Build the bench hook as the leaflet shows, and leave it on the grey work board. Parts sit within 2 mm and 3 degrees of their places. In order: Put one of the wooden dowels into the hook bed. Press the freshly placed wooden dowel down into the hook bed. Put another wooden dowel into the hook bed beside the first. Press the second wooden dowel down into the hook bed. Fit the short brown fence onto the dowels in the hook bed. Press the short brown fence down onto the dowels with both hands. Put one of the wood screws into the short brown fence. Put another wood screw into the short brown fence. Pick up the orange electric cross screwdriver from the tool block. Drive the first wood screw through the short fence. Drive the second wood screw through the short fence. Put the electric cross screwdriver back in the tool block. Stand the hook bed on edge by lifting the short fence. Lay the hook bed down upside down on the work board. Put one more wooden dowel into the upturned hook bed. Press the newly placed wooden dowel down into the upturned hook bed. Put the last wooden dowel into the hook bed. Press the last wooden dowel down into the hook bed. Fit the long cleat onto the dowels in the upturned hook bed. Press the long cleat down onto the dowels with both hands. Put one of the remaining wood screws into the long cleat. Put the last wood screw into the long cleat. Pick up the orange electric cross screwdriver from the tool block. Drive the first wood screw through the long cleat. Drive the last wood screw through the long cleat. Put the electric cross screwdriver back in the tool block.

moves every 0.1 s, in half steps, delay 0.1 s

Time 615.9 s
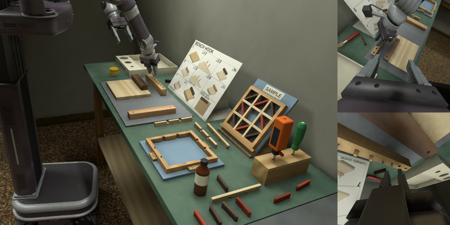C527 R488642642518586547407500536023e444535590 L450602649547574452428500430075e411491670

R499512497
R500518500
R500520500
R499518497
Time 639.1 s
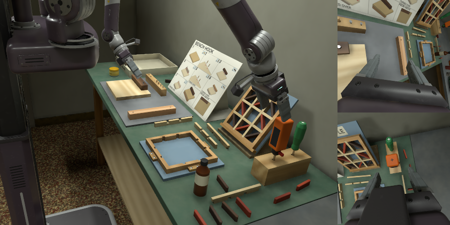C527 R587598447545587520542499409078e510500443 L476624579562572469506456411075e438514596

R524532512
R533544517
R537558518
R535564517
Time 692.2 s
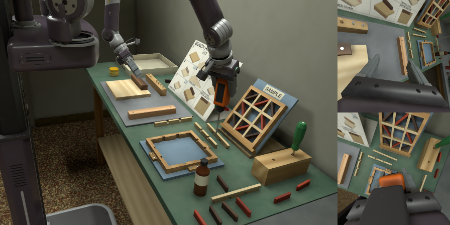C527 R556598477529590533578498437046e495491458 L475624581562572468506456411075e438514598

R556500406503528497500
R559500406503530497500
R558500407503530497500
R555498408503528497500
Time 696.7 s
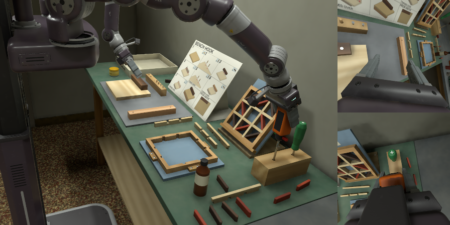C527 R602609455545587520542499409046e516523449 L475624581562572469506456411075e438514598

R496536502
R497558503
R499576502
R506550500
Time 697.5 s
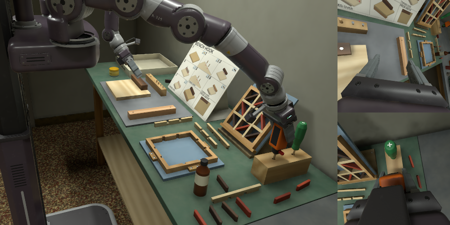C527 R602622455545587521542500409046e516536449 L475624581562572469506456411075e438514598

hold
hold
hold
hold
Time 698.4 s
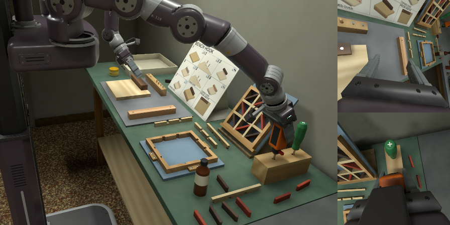C527 R602622455545587521542500409047e516537449 L475624581562572469506456411075e438514598

hold
hold
R493492499
R485480495
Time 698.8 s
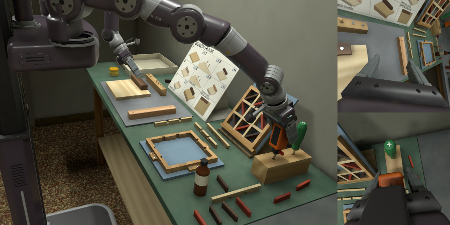C527 R602622455545587521542500409068e516537448 L475624581562572469506456411075e438514598

R475460492
R465438486
R455426482499500502500
R448426484
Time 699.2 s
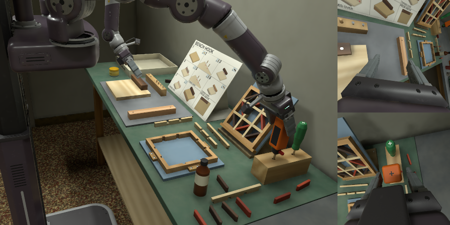C527 R597612452545587521542500409068e514523447 L476624581562572468506456411075e438514598

R438438489498500506500
R424454493495500512500
R413470497494500516500
R404482502493500520500
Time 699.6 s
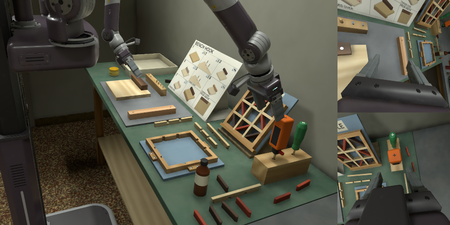C527 R582599450541589518541499409068e507503446 L475624581562572468506456411075e438514598

R401488505492498522500
R404488505492498519500
R418490504493500518500
R441494502495500515500
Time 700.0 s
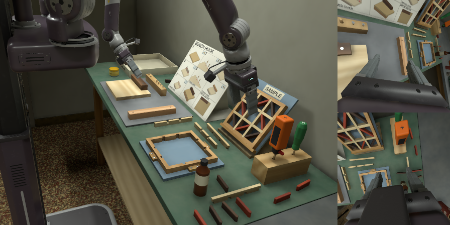C527 R562597451529595513542499409068e500490448 L475624581562572468506456411075e438514598

R466496500
R484500500499500504500
hold
hold
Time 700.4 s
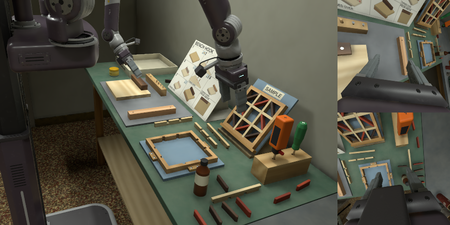C527 R556596451524596511542500409068e498486449 L475624581562572469506456411075e438514598

hold
hold
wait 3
B500502499
B499508497
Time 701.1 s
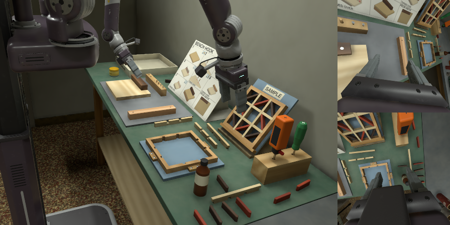C527 R556596451524597511542500409068e498486449 L475624581562572469506456411075e438514598

B498517495
B496527492
B495536489
B495543486
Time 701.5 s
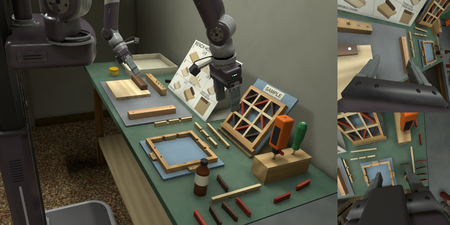C527 R551597455524597511540500408068e493486454 L473624587561572467505456410075e436514604

B494549484
R500500500 B493555482
B493560481
B493564480
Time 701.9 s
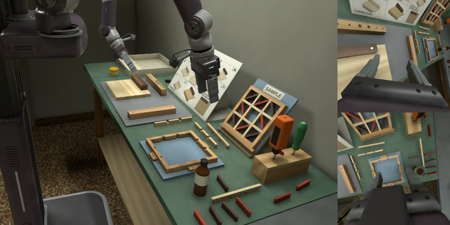C527 R537597468524597509535500406068e480486469 L466624604559572464500456410075e430514621

B492566479
B492567478
B492566478
B492565479
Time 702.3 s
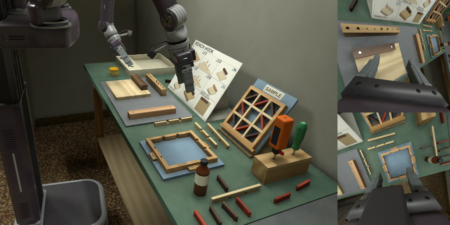C527 R520596486525597508529500404068e464486489 L458624626557572460494456411075e424514645

B493562480
B494558481
B494553483
R499500497 B494547485
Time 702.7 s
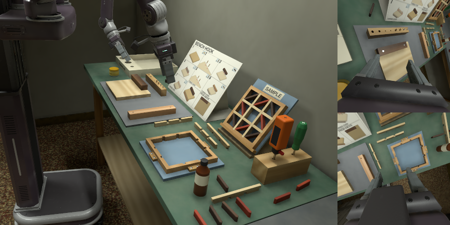C527 R506596503525597506523500403068e450487510 L453624646554572457488455411075e420514667

B495540487
B496532490
B497524493
B498515495
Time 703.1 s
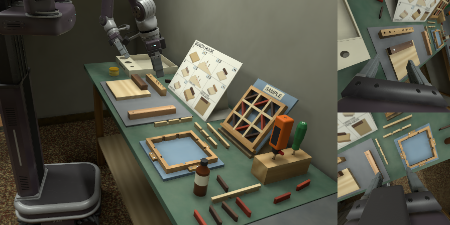C527 R498596514526597505519500402068e441487524 L450624659553572455485455412075e417514683

hold
hold
hold
hold
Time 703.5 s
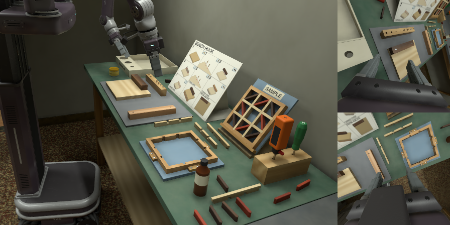C527 R497596515526597505519500402068e440487527 L450624660552572455485456412075e417514686

hold
hold
hold
R500500496496498498500
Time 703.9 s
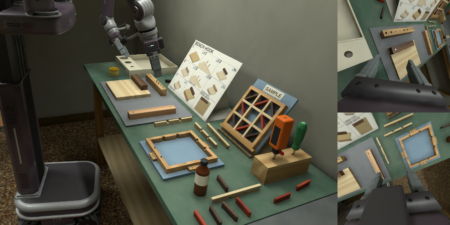C527 R496596515526597505519500402068e440486527 L449624660553572455485455412075e417514686

R505500489492494498500
R512500486486490497500
R518500482480484495500
R526496479477480493500
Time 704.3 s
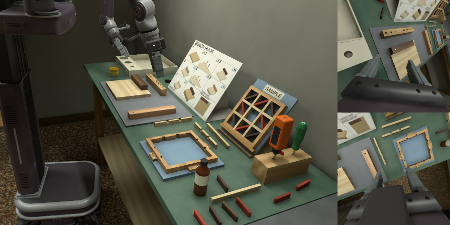C527 R499597512527596499525492403068e440487528 L449624660552572455485456412075e417514686

R538492481472474488500
R548490488472468484500
R559486498471464481500
R570480513471458477500
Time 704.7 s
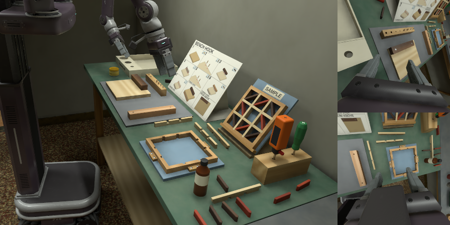C527 R508596509538592487543470415068e443489529 L449624660552572455485456412075e417514686

R574478535477450475500
R576476558481444475500e525506513
R570480580486438475500e519512516
R559484606494434477500
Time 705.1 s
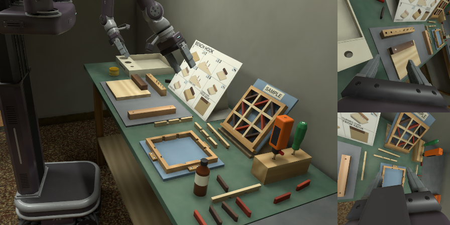C527 R525591519558581491564448443068e447491533 L450624660553572455485456412075e417514686

R546490623504432479500e521518515
R530498640515430483500e522532513
R526504658534432486500e533554510
R509510670551432496500e541576507
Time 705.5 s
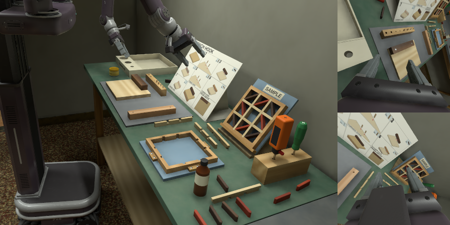C527 R535590547565570529576440476068e451495537 L449624660553572455485456412075e417514686

R470520657552430513500e542588505
R428530630545432527500e532586507
R399536595535438538500
R386540562522442545500
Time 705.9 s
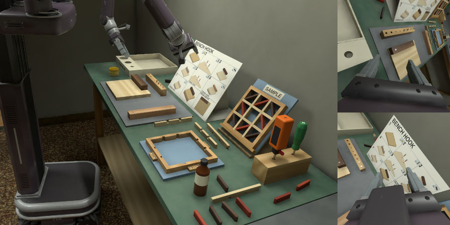C527 R526596579529558576590456499068e459511539 L450625660552572455485456412075e417514686

R389538534511450546500
R400534512503458544500
R416526498499466538500
R435520492496474530500
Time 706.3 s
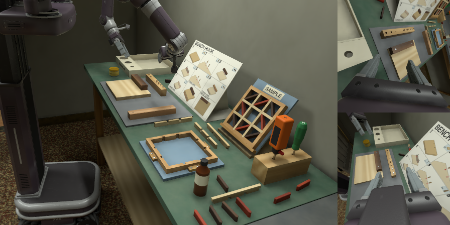C527 R504604585482554582594487530068e462526541 L449624660553572455485456412075e417514686

R455512491496482521500
R474504494496490512500
hold
hold
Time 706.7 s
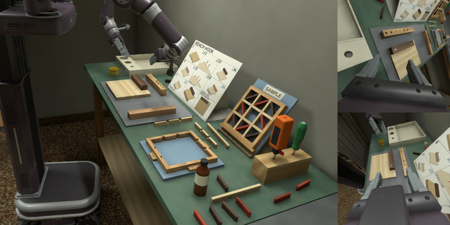C527 R496607584466553577591500541068e463532542 L449624660552572455485456412075e417514686

R497498501
L496498498500502500500
L493500492502506501500
L487504487504514502500
L479506480505526503500
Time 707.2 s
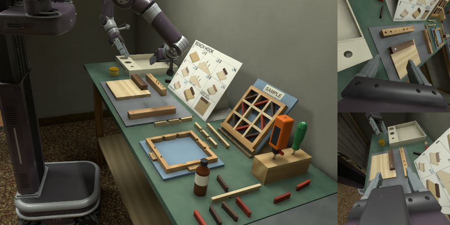C527 R496607584465553577591500541068e463532542 L449625660551572454483456412075e417514685

L470508476507536504500
L460512473509544504500
L452516476513552504500
L446518482517562502500
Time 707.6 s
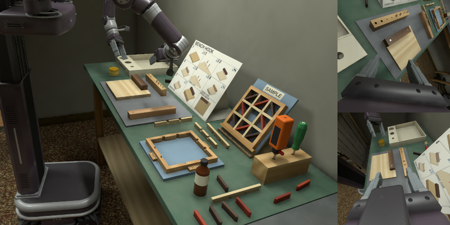C527 R496607584466553577591500541068e463532542 L443627655536576447462460417075e419514684

L441520493520570501500
L441524506522578500500
L447526521526584497500
L459526538529588492500
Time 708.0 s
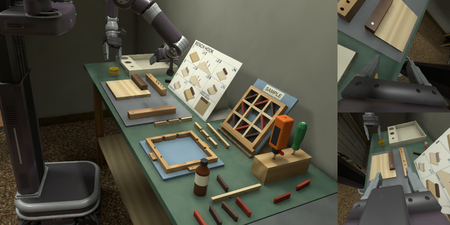C527 R496607584466553577591500541068e463532542 L431632653507585447424471443075e423514682

L472524551530594488500
L494522562531598482500
L521520564530602477500
L548516560529604474500
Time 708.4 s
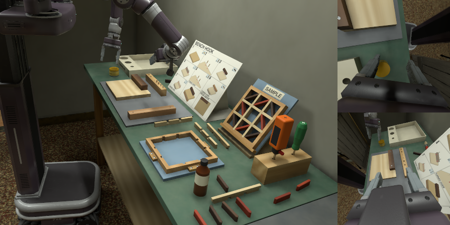C527 R496607584466553577591500541068e463532542 L426637664486595472401486503075e428514678

L572510549527604469500
L590504530522604464500
L602498506516604463500
L607492482512602463500
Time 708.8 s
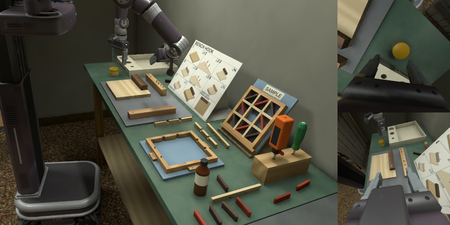C527 R496607584466553577591500541068e463532542 L441640675498600499431499572075e434513672

L606486459505600462500
L593484435500596464500
L576480420496592467500
L558478411493588470500
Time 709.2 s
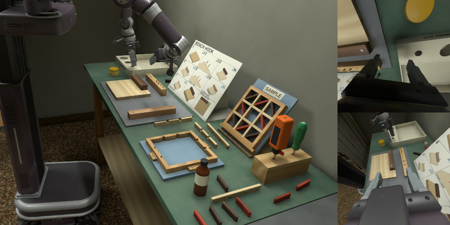C527 R496607584466553577591500541068e463532542 L464638666524597496501504600075e438513665

L539478408491580473500
L523478409491574478500
L506480416488568483500
L495484426488558487500
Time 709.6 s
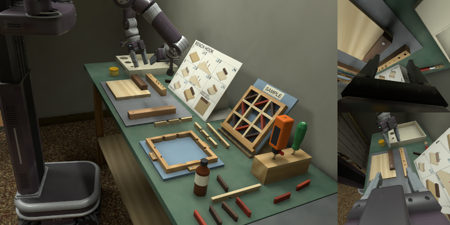C527 R496607584466553577591500541068e463532542 L474633646533590473560502580075e441513659

L488486438489550490500
L485488450491540491500
L487490464494530495500
L487492476495520497500
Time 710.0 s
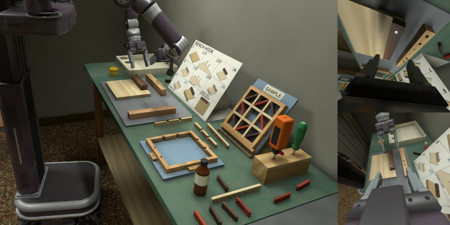C527 R496607584466553577591500541068e463532542 L472630632526586455586500550075e442513655

L492494489496510498500
hold
L497498501
L498500499500500500500
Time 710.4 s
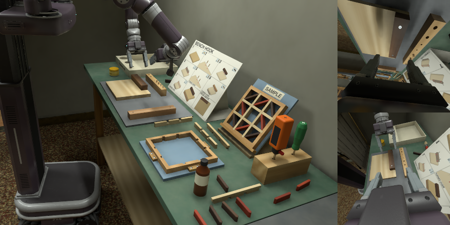C527 R496607584466553577591500541068e463532542 L471629629523584451591500542075e443513655

hold
L497498501
hold
hold
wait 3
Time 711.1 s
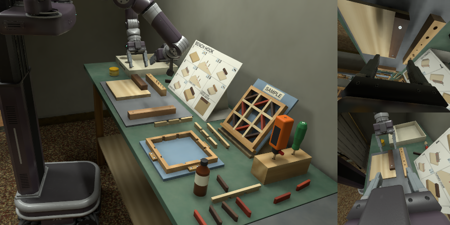C527 R496607584466553577591500541068e463532542 L471629629522584451591500542075e443513655

hold
L496498500
hold
L497498501
hold
L497498501500500500491
L498508499
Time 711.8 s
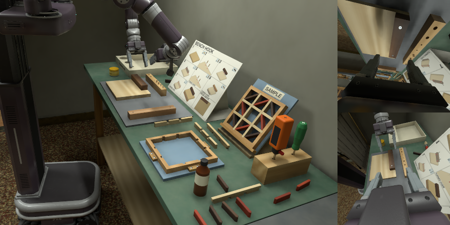C527 R496607584466553577591500541068e463532542 L471629629522584451591500542075e443513655

L499520497
L500526496
L500526496
L499518497
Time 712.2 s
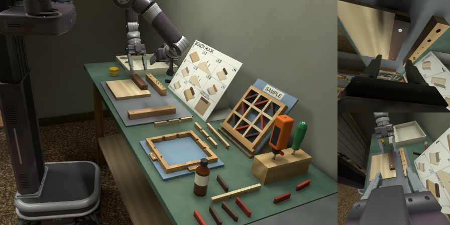C527 R496607584466553577591500541068e463532542 L471634628522584451591500541066e443517655

hold
hold
hold
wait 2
L499506497
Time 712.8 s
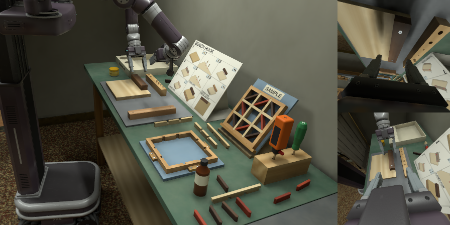C527 R496607584466553577591500541068e463532542 L471636628522584451591500542066e444519654

L503516490
L506530483500498500500
L510542476
L511544474
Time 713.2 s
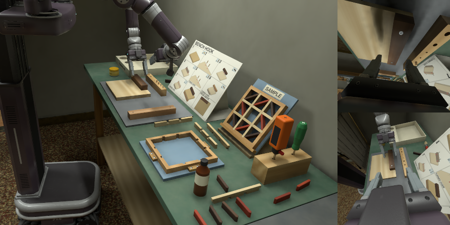C527 R496607584466553577591500541068e463532542 L473641625522584451591501542066e445523652

L510540476
L506528483
L502514492
L499504497
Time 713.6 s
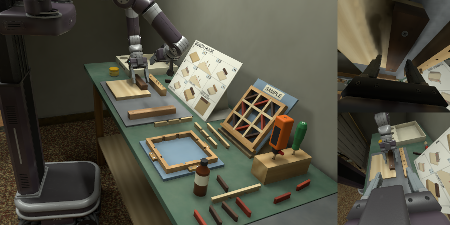C527 R496607584466553577591500541068e463531542 L475649620522584451591501542066e445533648

L498500499
hold
L497498501501500498460
L497498501501500498460
L497498501500500500460
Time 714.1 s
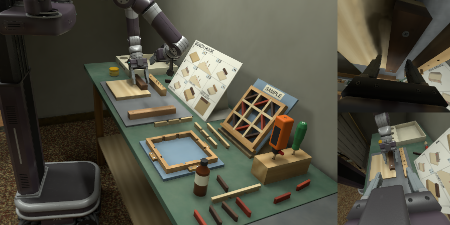C527 R496607584466553577591500541068e463532542 L475650620523584451591500542054e445533647

L497498501500500500490
L497498501500500500490
L497498501500500500490
hold
hold
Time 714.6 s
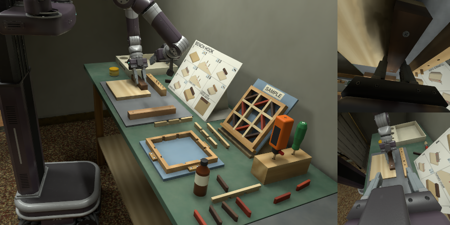C527 R496607584466553577591500541068e463532542 L475650620523584451591500542035e445533647

hold
hold
R490502506500500500492 L500488500501498494500
R482506513 L500474500504500487500
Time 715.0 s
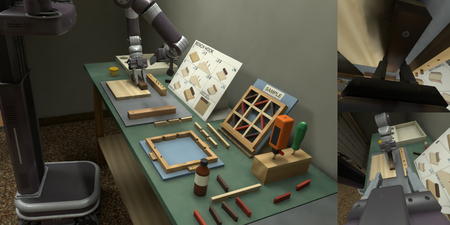C527 R496607584466553577591500541068e463532542 L475650620522584451591500542035e445533647

R475508519 L502458501510500476500
R471510521 L499446502512500472500
R472510520502500501500 L499438502513502469500
R479506516 L497442501513502469500
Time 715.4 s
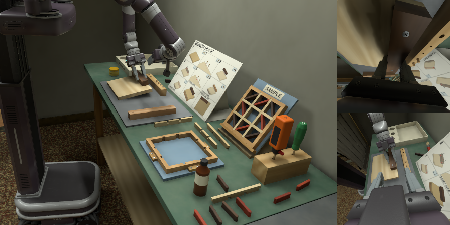C527 R491609587465553577591500541060e462529544 L476642621538582458589481542035e443526645

L499448502513502469500
L499452502513502469500
R497498501 L497456501513500469500
L496458500513500469500
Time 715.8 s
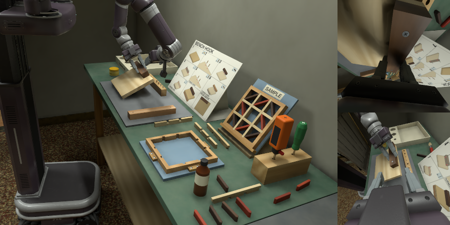C527 R489610590465552578591500541060e462529545 L476630621558575467581454537035e439518640

L495460502514502467500
L494462499513502466500
L492466498512502468500
L491472500513502469500
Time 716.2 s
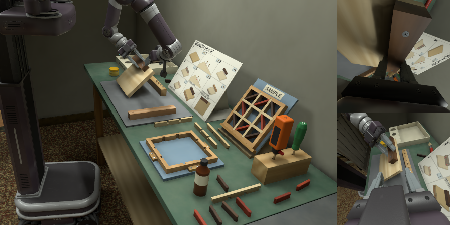C527 R489610590465552578591500541060e462529545 L475622622576560475565430529035e436519636

L491476500514502467500
L491478500513500466500
L489482499513500466500
L489486499514502467500
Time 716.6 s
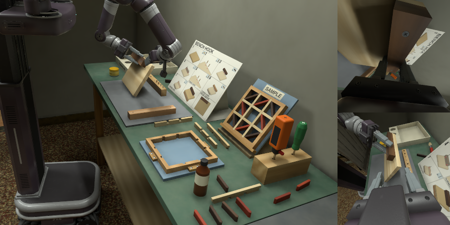C527 R489610590465552578591500541060e462529545 L474617622589541481545413520035e434526631

L488492501514502467500
L490496502514500467500
L490500502514500467500
L490502502513502469500
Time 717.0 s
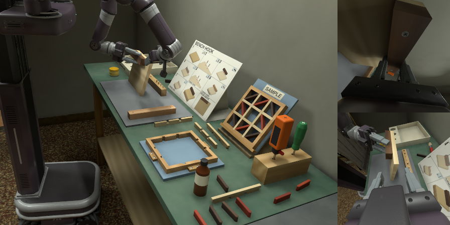C527 R489610590465552578591500541060e462529545 L472615622597519484520402508035e431538628

L492504503510502476500
L495504502508500484500
L496502503
hold
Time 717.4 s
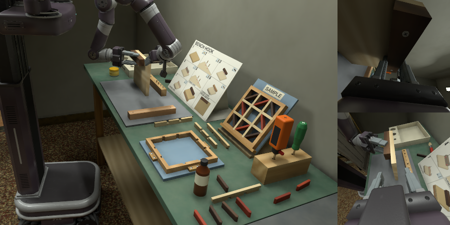C527 R489610590465552578591500541060e462529545 L471616622599501484501400501035e428550628

L501500503503498499500
hold
hold
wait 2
L499500502
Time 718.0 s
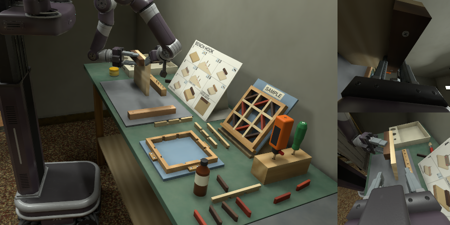C527 R489610590465552578591500541060e462529545 L471616622599500484500400501035e428550628

R499498502
hold
hold
L499500502502500501500
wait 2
R495504511
R489512521497500501500
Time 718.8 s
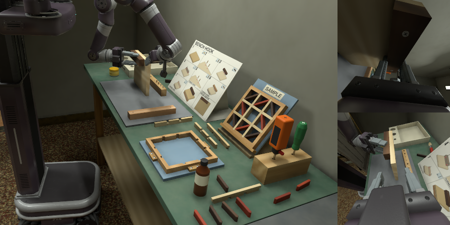C527 R489610590465552578591500541060e462529545 L471616622599500484500400501035e428550628

R482524536496500503500
R479530547498500504500
R478530549
R479528543499502502500
